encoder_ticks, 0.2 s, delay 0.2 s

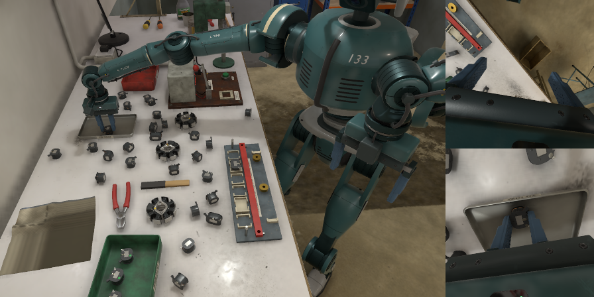R joints 77 52 -104 21 -70 74 -85, 487 -630 828, 0 0 -100, 80 -61 0, 29. L joints -29 130 48 121 125 -82 54, 351 225 1101, 0 0 -100, 0 100 0, 110. Torso joints 389. Base. Camera 847 340 1568, -52 -53 -67, -71 71 -1
2927,2635,859,2291,1252,2890,1085,29,1718,3525,2592,3428,3470,1118,2667,110,389,0,0,2048

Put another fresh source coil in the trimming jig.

3007,2710,838,2446,1203,2909,1138,0,1718,3524,2592,3428,3470,1118,2667,110,389,0,0,2048
